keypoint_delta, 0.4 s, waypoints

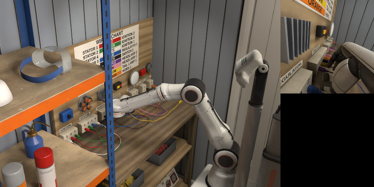R -114 962 1688, -23 82 52, 56 -33 76, 9, tips 24 45 154, 25 88 156, 9 62 105, -14 58 93, -31 56 82. Base. Camera 1011, 0 45 89, 100 -1 0

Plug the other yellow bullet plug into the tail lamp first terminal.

R541470490514499509508505494t501508498i501492497m500500497r500499498l501500499 B500500500
